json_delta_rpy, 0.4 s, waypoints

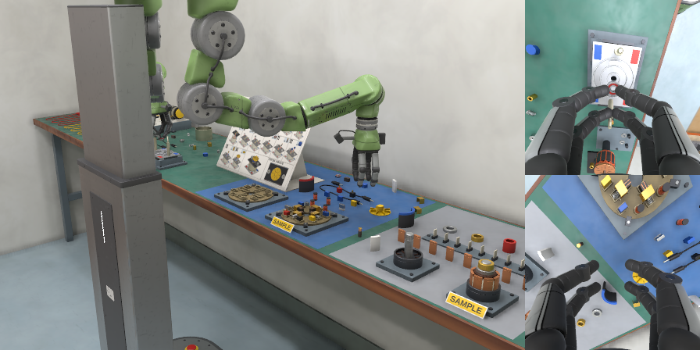R 475 -342 142, 0 0 -100, 60 80 0, 36, tips 18 -26 146, 18 26 147, -18 26 147, -18 -26 146. L 360 651 115, 0 -1 -100, -100 -9 0, 7, tips 18 11 145, 18 -12 144, -18 -7 144, -18 6 144. Base. Camera -701 -1333 641, 60 74 -30, 78 -63 -2

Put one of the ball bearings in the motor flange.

{"right": {"position": {"x": -0.1, "y": 0.0, "z": 0.0}, "thumb": {"thumb_x": 0.0, "thumb_y": -0.1, "thumb_z": 0.0}, "index": {"index_x": 0.0, "index_y": 0.8, "index_z": -0.2}, "middle": {"middle_x": 0.0, "middle_y": 0.8, "middle_z": -0.2}, "ring": {"ring_x": 0.0, "ring_y": -0.4, "ring_z": 0.1}}, "left": {"position": {"x": -0.2, "y": 0.6, "z": -37.1}, "rotation": {"roll": 0.2, "pitch": -0.1, "yaw": 0.0}, "grip": 0.00, "thumb": {"thumb_x": 0.0, "thumb_y": -2.1, "thumb_z": -1.3}, "index": {"index_x": 0.0, "index_y": 4.8, "index_z": -1.7}, "middle": {"middle_x": 0.0, "middle_y": 3.7, "middle_z": -1.3}, "ring": {"ring_x": 0.0, "ring_y": -5.0, "ring_z": -2.0}}}
